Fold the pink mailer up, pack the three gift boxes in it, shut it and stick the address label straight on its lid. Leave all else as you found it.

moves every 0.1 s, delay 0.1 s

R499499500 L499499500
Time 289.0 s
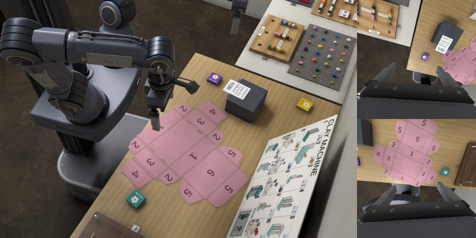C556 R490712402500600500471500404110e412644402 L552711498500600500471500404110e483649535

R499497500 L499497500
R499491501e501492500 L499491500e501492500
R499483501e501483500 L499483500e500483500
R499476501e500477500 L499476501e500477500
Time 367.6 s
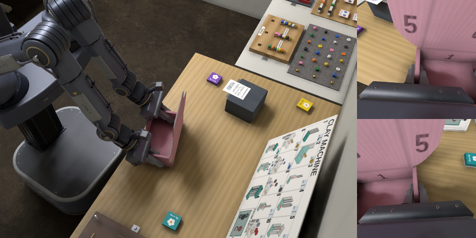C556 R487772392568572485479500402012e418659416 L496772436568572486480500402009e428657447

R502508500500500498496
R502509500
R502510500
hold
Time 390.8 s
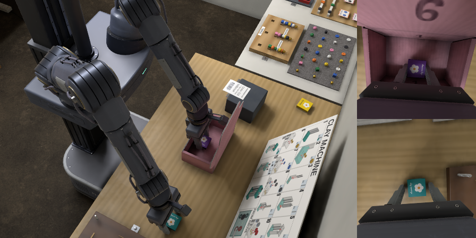C556 R496775342522597489455500411061e455649375 L522774413515599492454500411049e474655448

hold
hold
R499496501
R497483502
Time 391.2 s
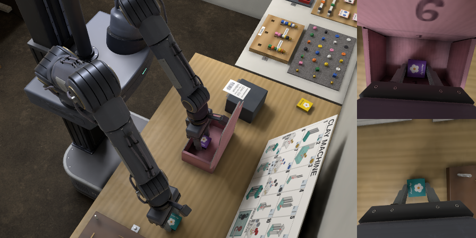C556 R496775342522597489454500411045e455649375 L522774413515599492454500411054e474655448

R496467504 L499497501
R497455509 L498483502
R500452516 L497467504e487480510
R509460527 L497454507
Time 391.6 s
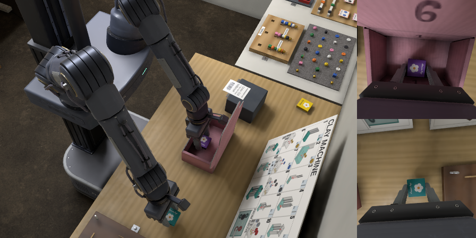C556 R495761344522597489454500411045e449637383 L522770413515599492454500411054e472651451

R518472538 L499450511
R525485546 L509458523
R528494547 L518472536
R529499546e524499533 L524487545
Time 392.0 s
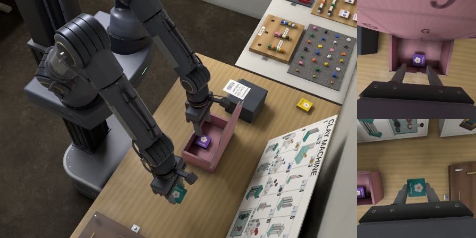C556 R502751360522597489454500411045e453631396 L524752420515598492454500411054e470639460

R529500547 L527495548500500499500
R529500547 L528499548499502498500
R529500548 L527499547498503497500
R528500547 L527499547498503497500
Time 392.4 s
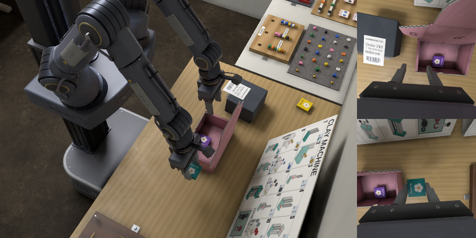C556 R513751376521597489454500411045e460631407 L533750437516598491453500412054e478634468

R527502547 L527499547498503497510
R525506543 L527499548498504497500
R520508536 L526499546498504497500
R512506522 L527499547499503497500
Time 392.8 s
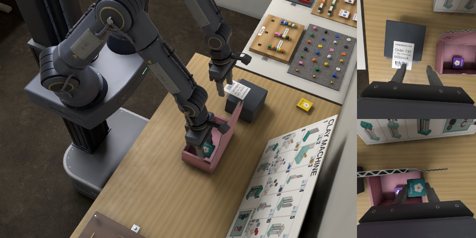C556 R524753395521597489454500411045e467634421 L544750456520597487449499414054e491629482

L527499546498503496500e524498536
L528499545498503496500e524500539
L530499540498504497500
L538499528499504497500
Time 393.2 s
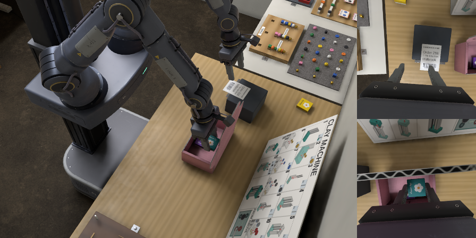C556 R527754401521597489454500411045e470635425 L557750477524596483444499417064e503628503

L546500512498503497500
L548501493499503497500
L548501481499502498500
L547501474
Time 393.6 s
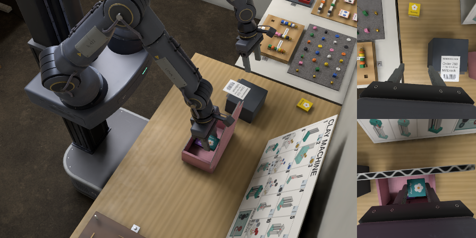C556 R527754401522597489454500411045e469635425 L576750480527594480440500420064e513635505

L547501474
L547501473
L547500473
L546500473e520538477
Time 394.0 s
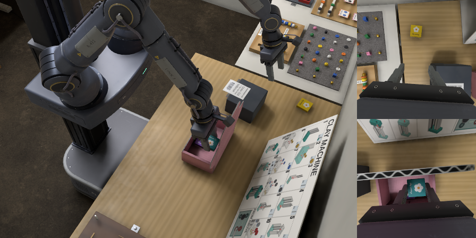C556 R527754401522597489454500411045e469635425 L593751471526594480440500420064e520644498

L545501473
L538508476
L529513482
L517510490
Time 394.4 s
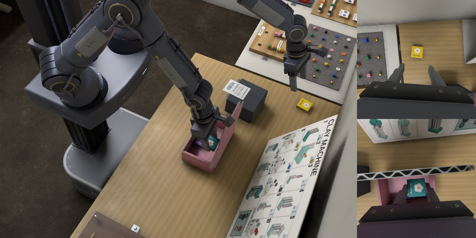C556 R527754400522597489454500411045e469635425 L611753461526594480440500420064e529660491

L508505494
hold
hold
hold
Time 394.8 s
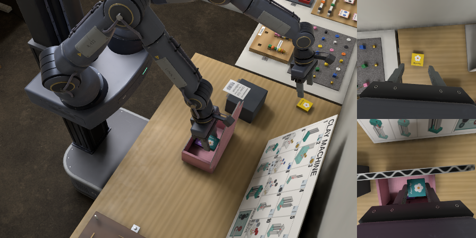C556 R527754401522597489454500411045e469635425 L616756458527594480440500420064e532668489

hold
hold
R498500499 L498498499
hold
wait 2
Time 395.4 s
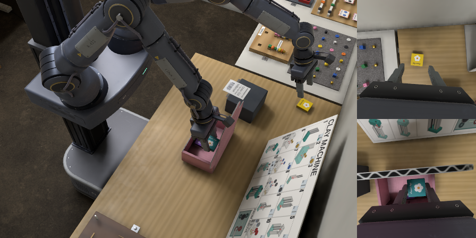C556 R527754400522597489454500411045e469635425 L616756457527594479440500420064e531667489

R501511499 L501509497
R503523498500499500500 L503520494500501499500
R503531498 L504529493
R503529498 L505527493500501500500
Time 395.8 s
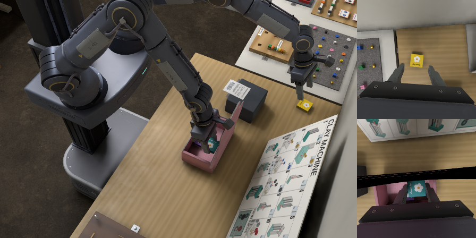C556 R528759400521597489455500411045e472638424 L617760456527594479440500420064e532671488

R502525499 L504524495
R502520499 L503520496
R501516499 L501517497
R500514500 L501514498
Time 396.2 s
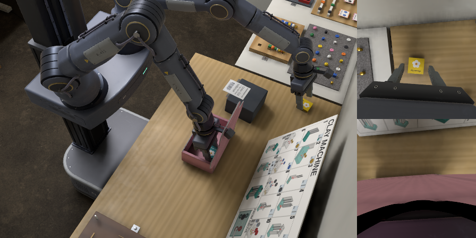C556 R529771399521597489455500411045e480647421 L619771454527594479439500421064e535684487

R500508499 L500508498
hold
R499499500
R499499500500500500509 L499498501500500500478
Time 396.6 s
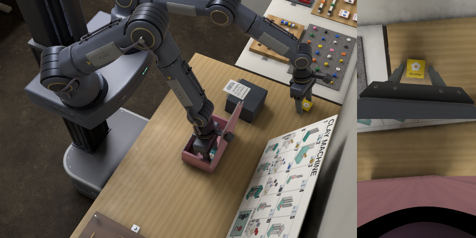C556 R530774399522597489455500411045e481649421 L620775453527594479439500421064e536686487

hold
hold
hold
hold
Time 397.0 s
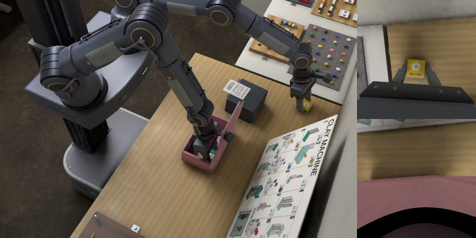C556 R530774399521597489455500411054e481649421 L620774453527594479439500421045e536686487

hold
L498496501
L496482503
R498496501 L493465504
R493483503 L490451506
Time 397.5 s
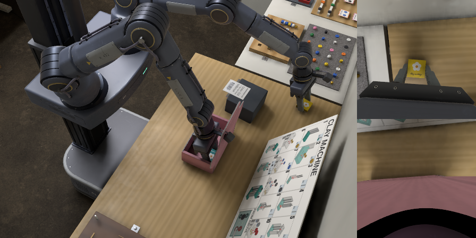C556 R530774399521597489455500411054e480648421 L619770454527594479439500421045e535679488

R489469505 L487447508
R485457507 L480450513
R483453507501501500500 L472458518e478449508
R484462503505505501500 L461472524e475450511
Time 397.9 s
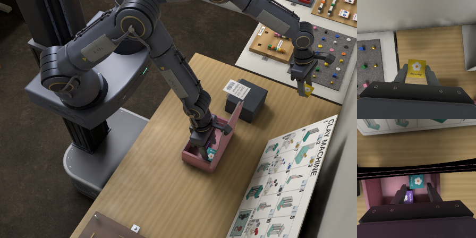C556 R525760401522597489455500411054e470636424 L613750458527594479439500421045e527658491

R488476498510509503500 L454487526e475456515
R490486492513512505500 L451498527e477462519
R490489489514512505500 L450501527e478467520
R489493487514512504500 L449502527500500500500e478470520
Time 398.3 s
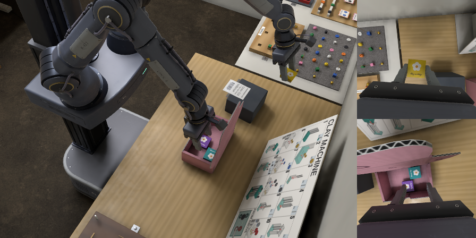C556 R520751400516599501443510418054e463632416 L594745469527594479439500421045e517640498

R489495485514512504480 L449503527500499500500
R489497484514513504500 L448504526500498500500
R490497484514513504500 L449504523500497501500
R490498484514512504500 L449504510500496501500
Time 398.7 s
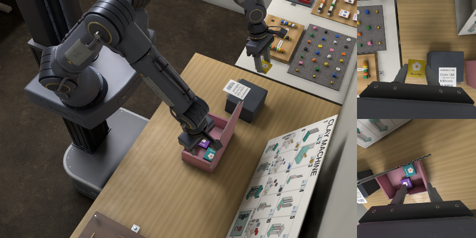C556 R516749393512598518429521433050e461634404 L574747479528594479440500420045e508630507

R490498484514512505500 L452504494501496501500
R490498484514512505500 L461504473501497500500
R490497484514513504500 L471503457500497500500
R490497484514512504500e500512480 L478503450500496500500
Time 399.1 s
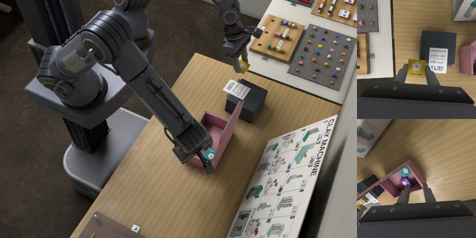C556 R513748388510594533418526449034e461637397 L558748476529594481444500417045e501627503

R490497484514512504500e501513481 L480502449500496500500
R489498484514512504500 L480502448500496500500
R489498484514513504500 L480502447500497500500
R492498484513512504500 L480502449500497500500
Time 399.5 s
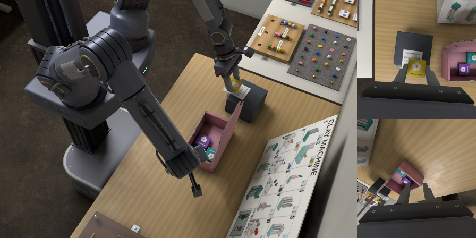C556 R509747380512585551409529472034e460643386 L548749452530594483449500414045e489630478

R496498484513512505500 L480502448499497500500
R501499485514512505500 L480503449499496500500e466521460
R506499486514513504500 L481505450500497500500
R511500488514513504500 L481508455500498500500
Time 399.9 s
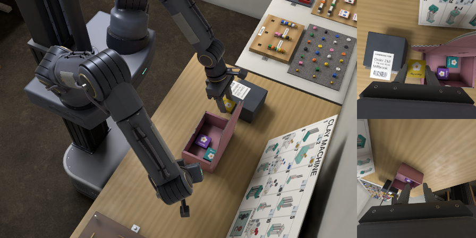C556 R508747373516575564404526495034e460651378 L541751430530594484454500411045e475638462

R514500491514512504500 L483509463
R516500493514512504500 L489507479
R517500494513512504500 L495502493
R517501494513513505500
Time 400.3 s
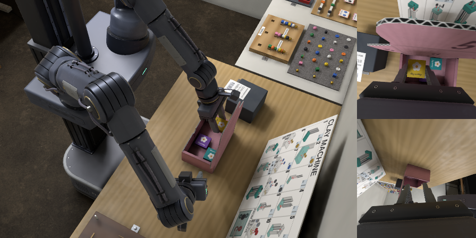C556 R514747368525562574403519516034e462661372 L535754417531594485455500411045e469644455

R517501494514513505500
R517501493514513504500
R517501494513512503500
R519501493510510503500
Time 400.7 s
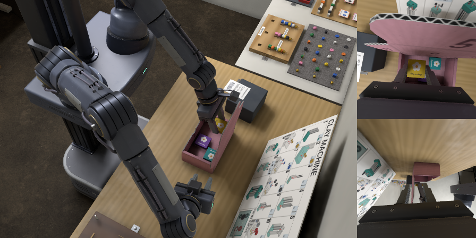C556 R521748365534549580407507536034e463672367 L535754417530594485455500411045e469644456

R520500493508507502500
R514500495504504501500
R508500498502502500500
R503499500500501500500
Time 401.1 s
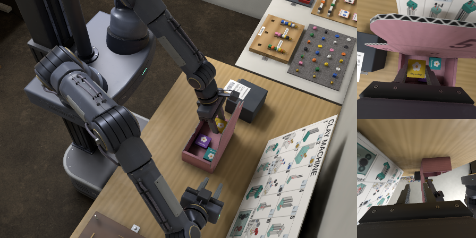C556 R528748363540542581410500544034e464679366 L535754417530594485455500411045e469644456

hold
hold
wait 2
R499499502
R499499503 L501500502
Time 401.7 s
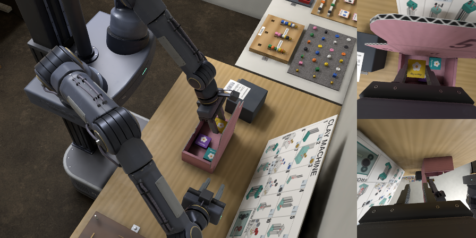C556 R529748362541542581411500545034e464679366 L535754417530594485455500411045e469644456

hold
hold
hold
L501511500
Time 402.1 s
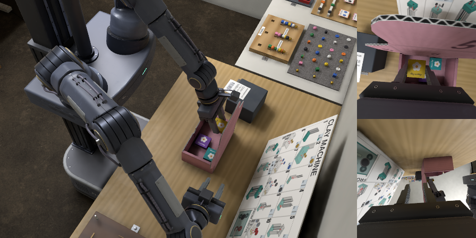C556 R529748363541542581411500545034e464679366 L536754417530594485455500411045e470644456

L503523499500501500500
R500499501 L504531499
L504528499
L503525500
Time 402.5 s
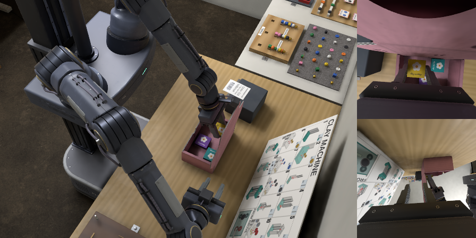C556 R529748363541542581411500545034e464679366 L537762416530594485454500411045e474648453

L502520500
L501517500
L501514500500500500510
L501507501500500500509
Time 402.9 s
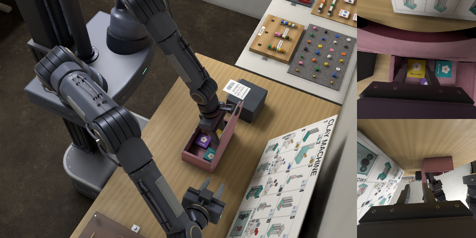C556 R529748363541542581411500545034e464679366 L538772416530594485454500411045e479656449

L500502501
hold
hold
hold
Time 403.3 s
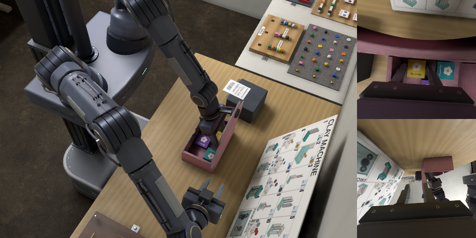C556 R529748363541542581411500545034e464679366 L538774416530594485454500411054e479656449

R500499502
R502499507
R505498512500501500500
R507497515 L499502501
R507498516500501500500 L499505501
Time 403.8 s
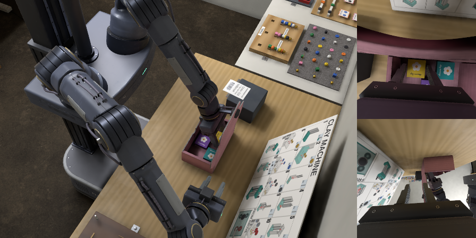C556 R530748366541542581411500545034e465676367 L538774416530594485454500411054e479656449

R508498517 L500507501
R507498518 L500509502
R496498518
R484498518e497480506 L500509502500500500500
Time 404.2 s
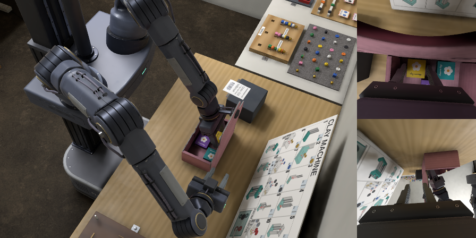C556 R533748372542542581411500546034e466674369 L538774416530594484454500411054e479657449

R481495518
R486492521
R495492524
R503493526
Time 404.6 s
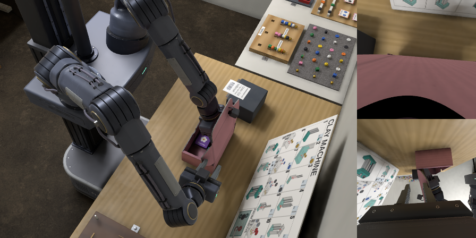C556 R526746379542542580411501546034e464664372 L538774416531594484454500411054e480657449

R509492527
R512491526
R513492525
R513496521500500500466
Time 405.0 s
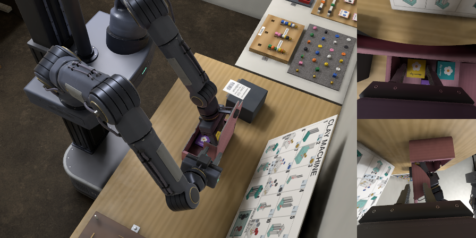C556 R529744388542542580411500546034e465660375 L538774416531594484454500411054e480657449

R510498513
R507499504
hold
hold
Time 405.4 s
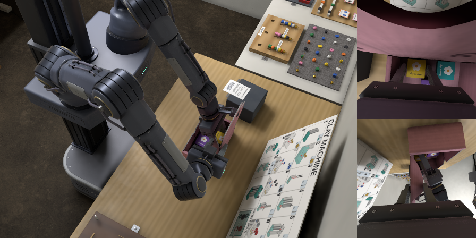C556 R533743394541542581411500546034e466659377 L538774416531594484454500411054e479657449

hold
hold
hold
L497493503
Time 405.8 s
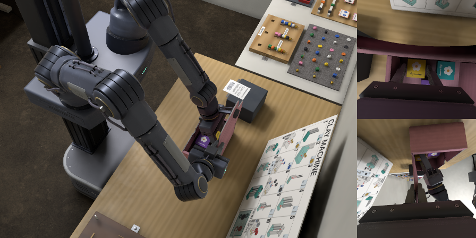C556 R533743394541542581411501545006e467660377 L538774416531594484454500411054e479657449

L495477505500501500460
L493461506499503498460
R499500501 L492456508498506497460
L494461511496511495460
